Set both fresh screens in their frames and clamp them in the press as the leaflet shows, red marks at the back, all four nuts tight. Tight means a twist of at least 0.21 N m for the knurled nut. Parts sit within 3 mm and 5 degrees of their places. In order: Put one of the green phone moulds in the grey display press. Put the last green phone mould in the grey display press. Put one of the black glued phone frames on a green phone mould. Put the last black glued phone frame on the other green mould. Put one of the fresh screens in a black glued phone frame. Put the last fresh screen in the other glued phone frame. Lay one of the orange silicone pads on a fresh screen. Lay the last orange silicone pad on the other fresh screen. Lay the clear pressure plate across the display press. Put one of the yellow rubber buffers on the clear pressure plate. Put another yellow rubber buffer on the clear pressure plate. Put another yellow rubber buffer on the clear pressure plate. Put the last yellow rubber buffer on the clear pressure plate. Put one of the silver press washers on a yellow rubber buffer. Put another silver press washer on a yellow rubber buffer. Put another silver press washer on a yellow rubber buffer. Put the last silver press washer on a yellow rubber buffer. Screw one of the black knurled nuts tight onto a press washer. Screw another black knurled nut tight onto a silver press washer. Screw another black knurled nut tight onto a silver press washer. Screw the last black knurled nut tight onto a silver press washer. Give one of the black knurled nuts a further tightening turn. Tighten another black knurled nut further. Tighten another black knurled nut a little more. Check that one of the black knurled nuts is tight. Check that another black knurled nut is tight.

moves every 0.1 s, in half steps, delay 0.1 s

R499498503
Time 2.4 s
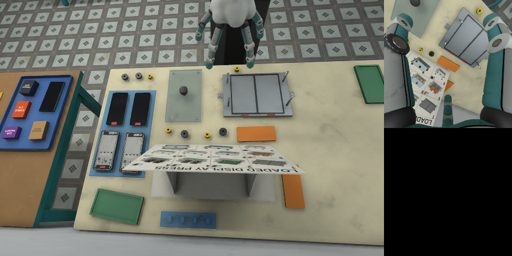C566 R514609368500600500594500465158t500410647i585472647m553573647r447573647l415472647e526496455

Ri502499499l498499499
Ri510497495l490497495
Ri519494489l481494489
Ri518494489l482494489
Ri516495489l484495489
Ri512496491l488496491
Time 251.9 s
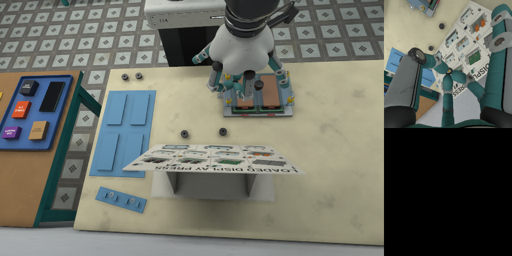C566 R518592325499600499462499407011t500487632i596469642m508511632r492511632l399467640e484496415

R592496553501504497500
R590500554501504497500
R590500554501506497500
R590502554502506499500
R590504554502506499500
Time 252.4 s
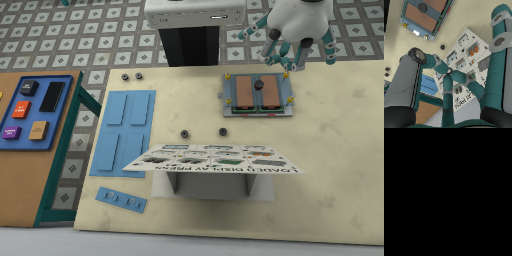C566 R547592341499600500457500410011t500487632i596469642m508511632r492511632l399467640e488496417

R592508553499506498500
R592510553499506498500
R584522551501506497500
R574540545501506497500
R551564532
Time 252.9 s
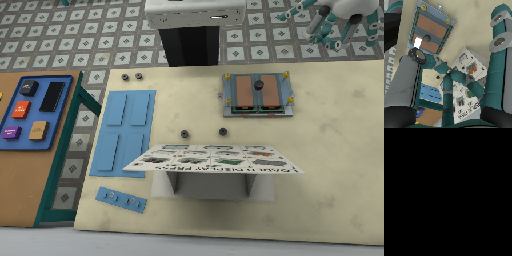C566 R571598355499600500452500413011t500487632i596469642m508511632r492511632l399467640e498498415

R521588514
R501602502
R496606500
R496606500
R496606502
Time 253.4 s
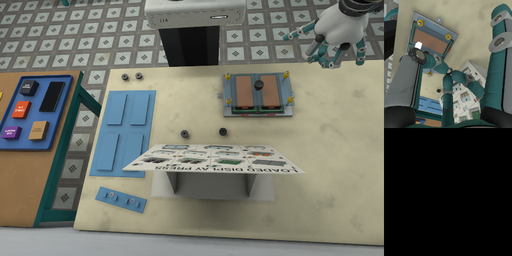C566 R574622356500600500451500413011t500487632i596469642m508511632r492511632l399467640e508503408

R496604502
R496604502
R496598502
R498586501
R498570501
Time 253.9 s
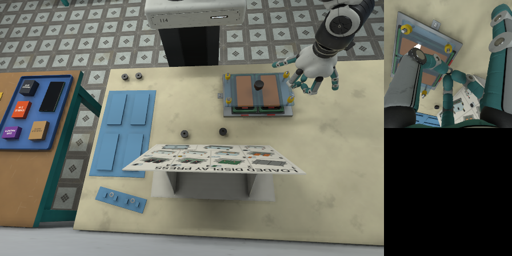C566 R574651356500600500451500413011t500487632i596469642m508511632r492511632l399467640e520514398

R498554501
R496534502
R496512502
hold
hold
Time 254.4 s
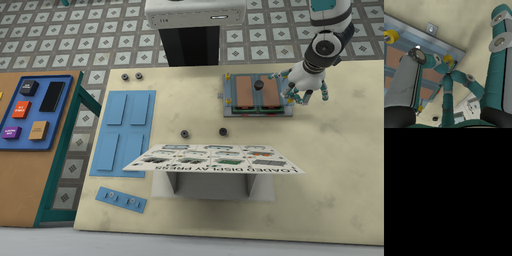C566 R574661356500600500451500413011t500487632i596469642m508511632r492511632l399467640e524518395

R499498503
R499500503
R496506502
R495512503
R495514503
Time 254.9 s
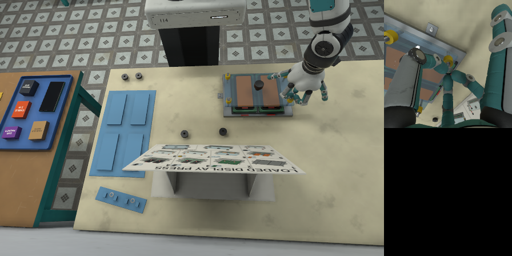C566 R573663356500600500451500413011t500487632i596469642m508511632r492511632l399467640e525519394

R496512502
R498510501
R499508503
R499508503
R498508501
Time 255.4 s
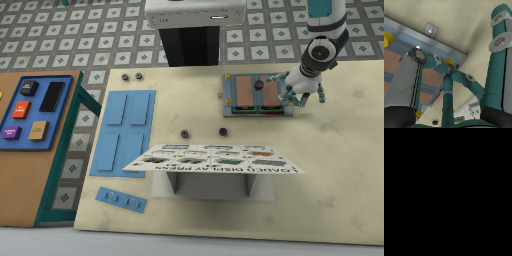C566 R573666356500600500451500413011t500487632i596469642m508511632r492511632l399467640e526521393

R498506501
R498504501
hold
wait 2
R497498504
Rm498499499r501499500
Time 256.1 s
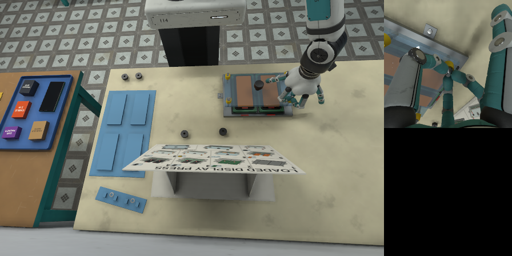C566 R573668356500600500451500413011t500487632i596469642m508511632r492511632l399467640e527521393

Rt500501500m499500500
R498496501t500499500m501500500r500501500l499500500
Rm501500500
R498492501t500498500m501501500r499501500
R495480503500502500500t500495500i507498495m502504500r497503500l495498496
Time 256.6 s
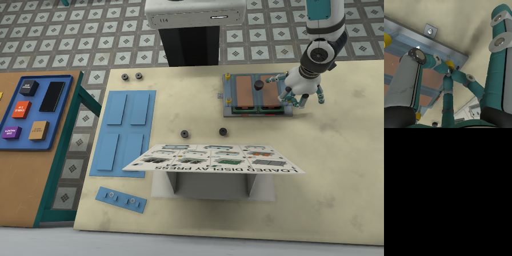C566 R573667356500600500451500413012t500486632i596469642m509511632r492511632l400467639e527521393

R486466503500506500500t500494500i511496492m503504500r496504500l492497493
R469458505500516500500i512496491m502504500l491497492
R449458507500524500500i511497492l492498494
R433466506500530500500i507498494
R422474503500536500500i505499496l497499497
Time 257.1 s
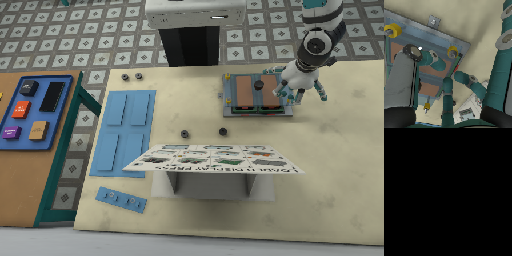C566 R565658357500600500440500420023t500480632i609464632m511516632r488515632l389464631e517512397

R415480498501538502500
R409484494501536502500
R402486491500536500500
R399488488500536500500
R397490485499536503500l499500500
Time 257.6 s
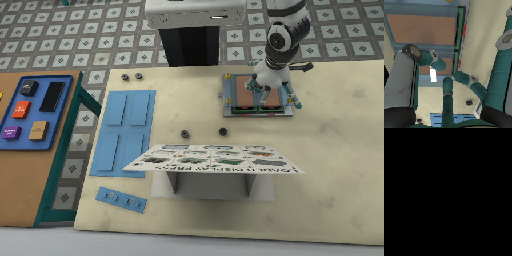C566 R541654355501600501416501446023t500480632i613464629m511516632r488516632l388463629e503505398

R397492485499534503500
R396492483500534500500
R395494481500536500500
R395494481499536503500
R396494483499536503500
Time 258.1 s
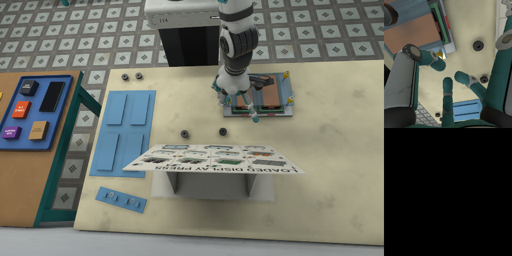C566 R513652350501600501403501477023t500480632i613464629m511516632r488516632l387463629e490502398

R396494483499536503500
R397496480499536503500
R397496480499536503500
R397496480501536502500
R397496478500536500500
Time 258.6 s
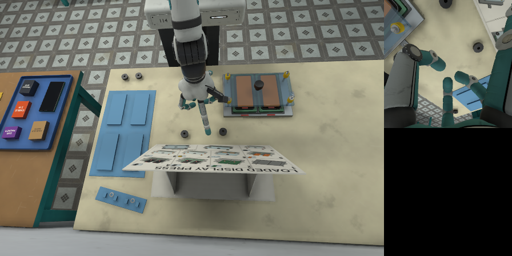C566 R485651345501600500401501512023t500480632i613464629m511516632r488516632l387463629e478501396

R398498475498536501500
R397500473499536503500
R397502469499536503500
R398502466501536502500
R399504463501536502500
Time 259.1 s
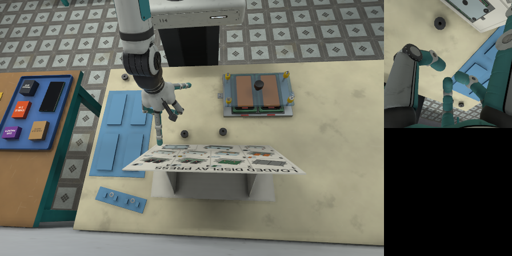C566 R454652336501600500412501548023t500480632i613464629m511516632r488516632l387463629e466504391

R401506460499534503500
R406508455499534503500
R408510451500534500500
R410512446500534500500
R416516440499536503500
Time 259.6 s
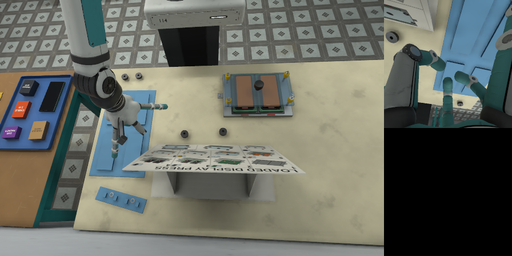C566 R431654324501600500430501572023t500480632i613464629m511516632r488516632l387463629e454513382

R422518435499536503500
R434522431498536501500
R445524427498536501500
R460526424498536501500
R471528425498536501500
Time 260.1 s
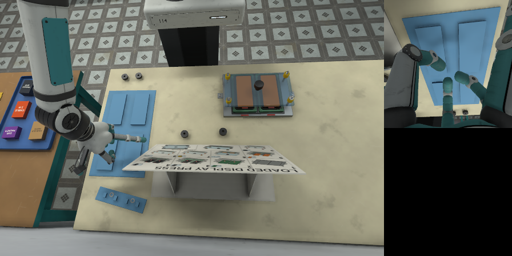C566 R412661303501600500462500593023t500480632i613464629m511516632r488516632l387463629e444529370

R483530425501536502500
R490530426501536502500
R498532428498536501500
R504534430496534502500
R508534439498530501500
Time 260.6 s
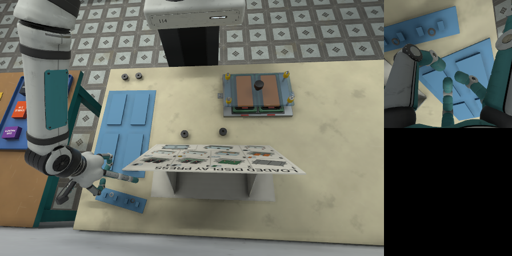C566 R409669284501600501493499600023t500480632i613464629m511516632r488516632l387463629e443548358

R508534451498526501500
R504530466498518501500
R505526479498510501500
R502514492
hold
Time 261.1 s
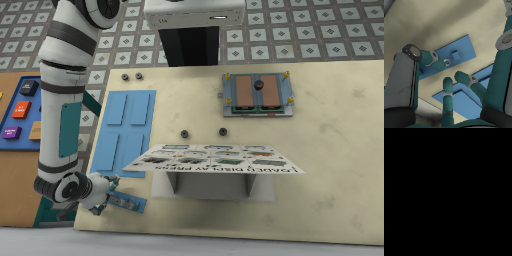C566 R411678273500600500511500599023t500480632i613464629m511516632r488516632l387463629e443561353

hold
hold
R502510504500502500500
R502522504
R501522502
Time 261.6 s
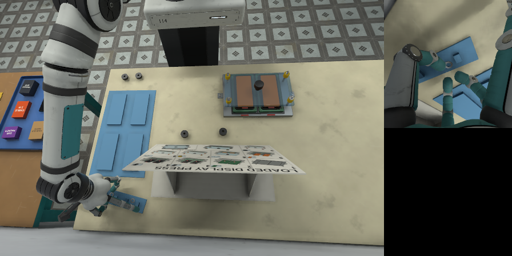C566 R411680274500600500511500599023t500480632i613464629m511516632r488516632l387463629e443563353

R501514502
R501508502
R501504502
hold
Rt500500501
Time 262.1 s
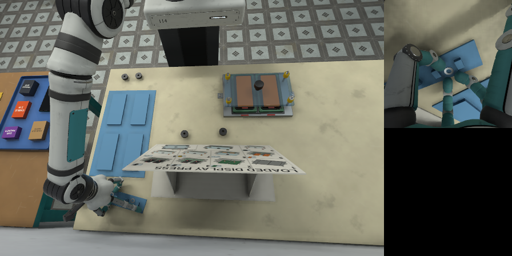C566 R411683274500600500511500599023t500481632i613464629m511516632r488515632l387463629e443565353

R499500503
hold
Rt500501500m500499500r501499500
Rt500505500m498496500r503497500
hold
Rt500504500m498496500r503497500
Rt500504500m497496500r503496500
Rt500504500
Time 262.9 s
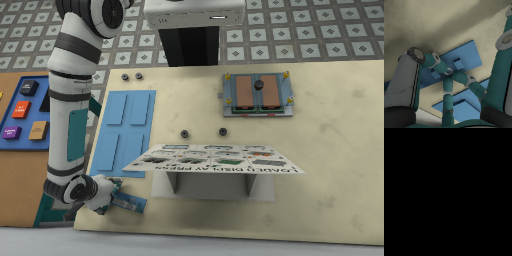C566 R411683274500600500511500599011t500487632i613464629m508511632r492511632l387463629e443565353

Rt500502500m499499500r501498500
Rt500501499i499500501m499499499r501499499l501500501
Rt500503498i496501504m498498498r502498498l504501504
R501500502i493502506l507502506
Ri493502506r502497498l507502506
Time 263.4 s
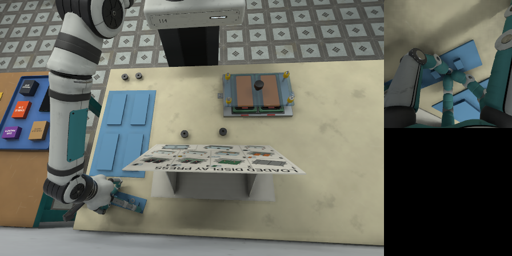C566 R411683274500600500511500599010t500488632i608465634m508511632r492511632l391464632e443565353

R501498502i494502505l506502505
R502490504t500503498i494502504m498497498l506502505
R500480504
R498466505i497501502l506502504
R498458508500498500500i495502503
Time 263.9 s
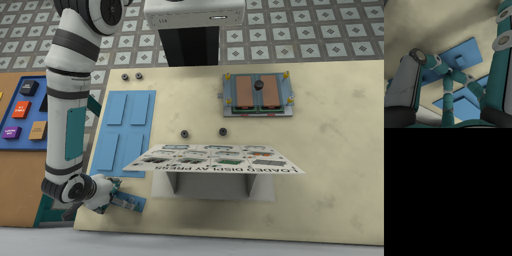C566 R411679274500600500511500599010t500488633i601467639m508511632r492511632l397466638e443561353

R496448514500494500500i494502504l503501502
R496440522500492500500i495501503l505502503
R494434535500488500500i496501502l505502503
R492434549500484500500
R492434566501478497500m498498498l504501502
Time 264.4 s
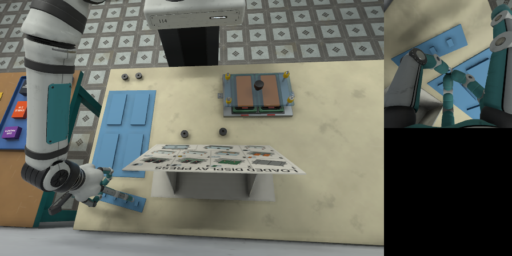C566 R409664281500600499502501600010t500488633i594469643m508511632r492511632l404469641e444544360

R496438582501472497500
R508448591500468500500
R523456594500468500500
R543464590502470499500
R560472583503472501500
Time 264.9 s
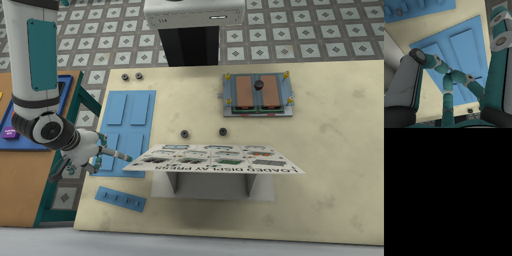C566 R413651305501600499474501596010t500488633i594469643m508511632r492511632l406469643e447521375

R573482574503474501500
R581488568502478499500
R587492562502480499500
R592494558500480500500
R594496552500478500500
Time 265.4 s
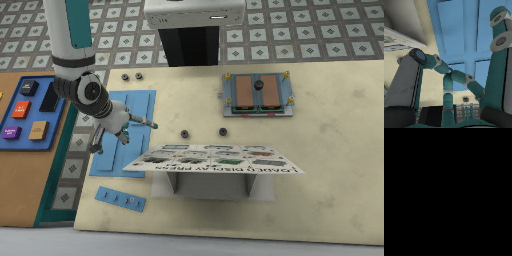C566 R436648323500600500453500588010t500488633i594469643m508511632r492511632l406469643e459508387

R594500549502480499500
R596502549502480499500
R595502547502480499500
R597500546499480498500
R596502544499480498500
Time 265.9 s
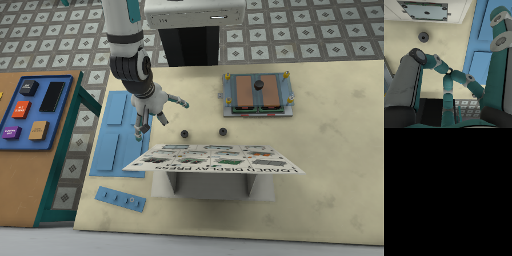C566 R465648337499600500435500576010t500488633i594469643m508511632r492511632l406469643e471502395

R596502544501480497500
R596504544501482497500
R596504544502482499500
R596504544502480499500
R598502543499480498500
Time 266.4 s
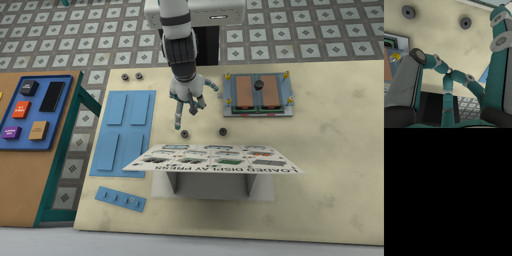C566 R489649348499600500423499564010t500488633i594469643m508511632r492511632l406469643e481500400

R597502541499480498500
R595502542501480497500
R595504542501482497500
R598504543501482497500
R598504543501480497500
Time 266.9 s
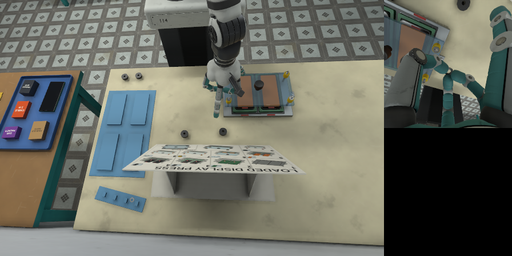C566 R516651359499600500413499549010t500488633i594469643m508511632r492511632l406469643e492500404

R598504543501480497500
R597504541501480497500
R597504541501482497500
R599506540501482497500
R599508540501480497500
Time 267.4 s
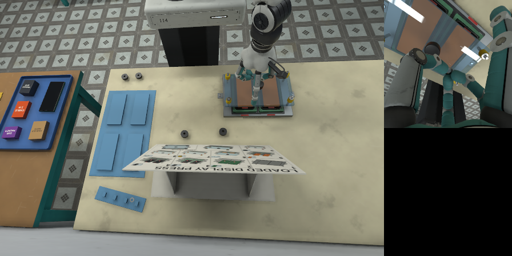C566 R543652371499600499405500532010t500488633i594469643m508511632r492511632l406469643e504502407

R599508540502480499500
R598510539502482499500
R594514536501482497500
R580520532501484497500
R563524525501488497500t500504497r501498499
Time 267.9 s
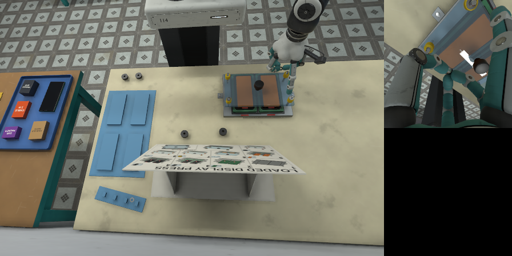C566 R570657382499600500401499514010t500488633i594469643m508511632r492511632l406469643e519508409

R542526516501492497500
R523526508
R508516502
hold
hold
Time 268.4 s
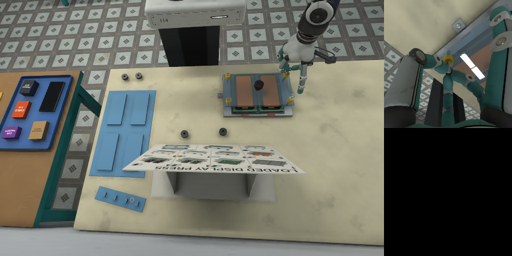C566 R575662384500600500401500511010t500488632i594469643m508511632r492511633l406469643e525513408

hold
hold
hold
R496498500
hold
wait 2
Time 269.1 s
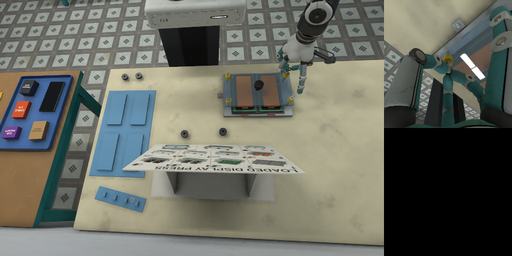C566 R574662384500600500401500511010t500488632i594469643m508511632r492511633l406469643e525512408

R498506501
R498514501
R501514502
R499510503
R496510502
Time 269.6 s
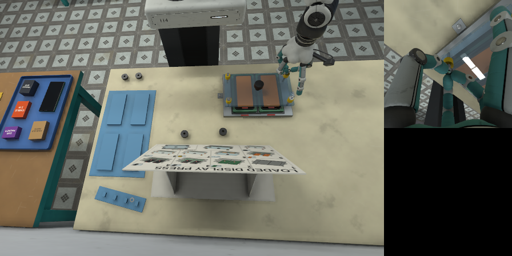C566 R574664384500600500401500511010t500488632i594469643m508511632r492511633l406469643e527514407

R496510500
R498510501
R500510500
R498508501
R498504501
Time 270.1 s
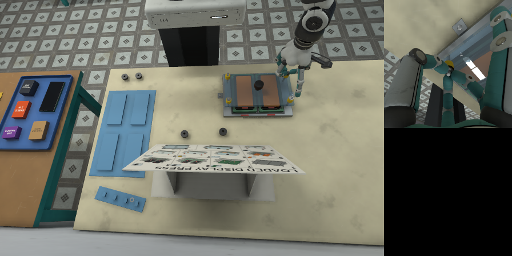C566 R574668384500600500401500511010t500488632i594469643m508511632r492511633l406469643e529516406

hold
hold
Rt500503498m499498499
R498496501t500501499m500499499r500499499
Rt500499500m500501500r500501500
R497492499r499501500
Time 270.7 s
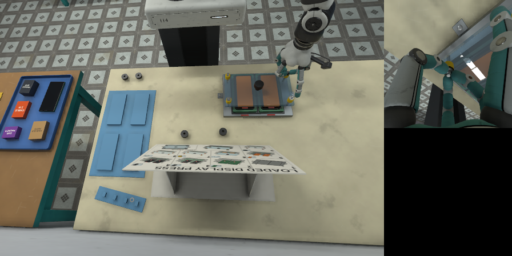C566 R574668384500600500401500511011t500488632i594469643m508511632r492511633l406469643e529516406

R495480498t500498500m501501500
R489464497t500496500i508497495m503503500r498503500l492498495
R469454489500504500500t500494500i512496492m504504500r497504500l488496492
R449452477500508500500i513496491r497504500l485495490
R428462466500512500500t500497500i511497492l488496491
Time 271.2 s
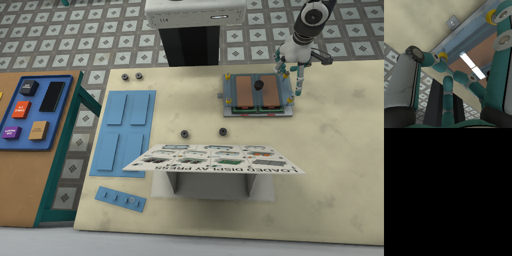C566 R568658381501600500401501514021t500482632i604466636m511515632r489515633l395466636e520509408

R410476459501516502500i508498494
R403488459501516502500i505498495l497499497
R401494460498516501500i503499497l497499497
R401496462498518501500
R399496463498518501500
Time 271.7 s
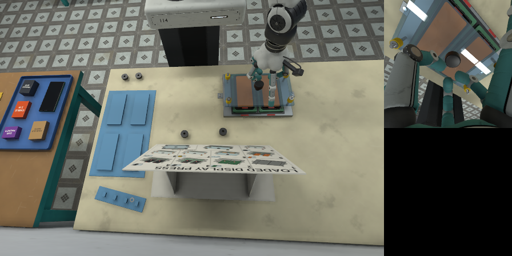C566 R540655368501600500405501531023t500481632i612464629m512516633r488516633l390464632e506504404

R399498463498516501500l496499497
R397500464501516502500
R397500464501516502500l498500498
R399500463499516503500
R400502465499518503500
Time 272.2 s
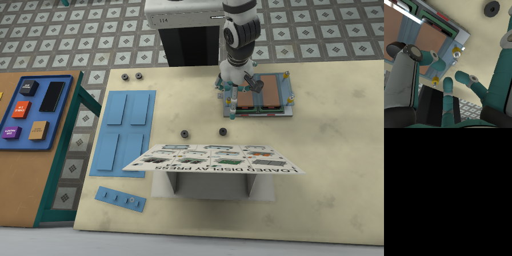C566 R515655359501600501410500544023t500481632i613464629m512516633r488516633l387464629e493502400

R399502463498518501500
R399502463498518501500
R399502463499518503500
R400504461499516503500
R400504461499516503500
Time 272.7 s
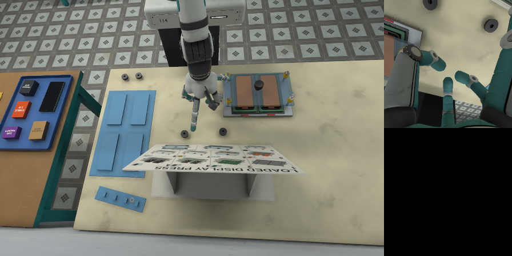C566 R488656348501600500419501558023t500481632i613464629m512516633r488516633l387464629e481503394

R398504461499516503500
R398504461499516503500
R400504461498516501500
R400504461498516501500
R400504461501518502500
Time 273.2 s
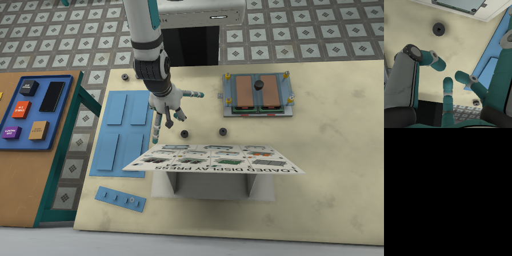C566 R461657337501600500429501570023t500481632i613464629m512516633r488516633l387464629e469506388

R400504461501518502500
R400506461499516503500
R401506460498516501500
R404506456498516501500
R405506453501516502500
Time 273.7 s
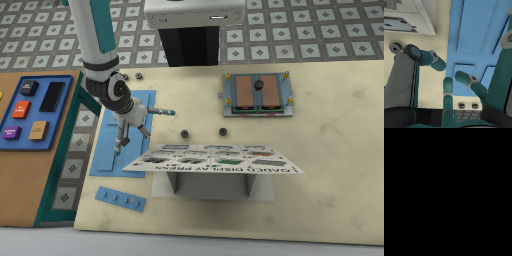C566 R434659326501600500441501581023t500481632i613464629m512516633r488516633l387464629e455513381

R409508449501518502500
R414512441498520501500
R423516432498522501500
R438518422498526501500
R465522412498528501500
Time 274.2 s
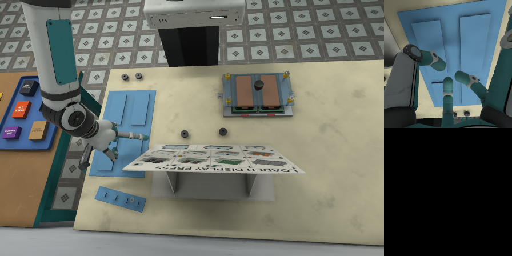C566 R413663308501600500459500591023t500481632i613464629m512516633r488516633l387464629e444527371

R490526405499530503500
R517528405499532503500
R538528410498532501500
R553528417498530501500
R559526423498528501500
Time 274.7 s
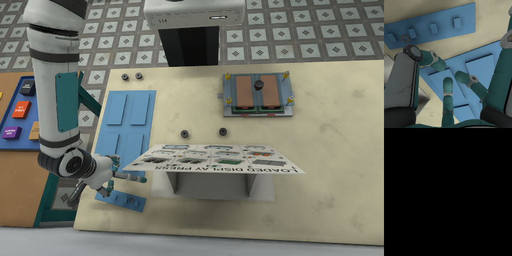C566 R418671283501600501487500599023t500481632i613464629m512516633r488516633l387464629e447546358

R557524436498524501500
R548522450498520501500
R534520466498514501500
R523518479499508498500
R511510492499504498500
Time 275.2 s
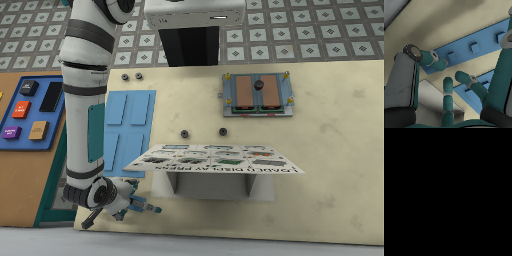C566 R429678270500600501504499600023t500481632i613464629m512516633r488516633l387464629e452558351

hold
hold
hold
hold
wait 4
R502510504
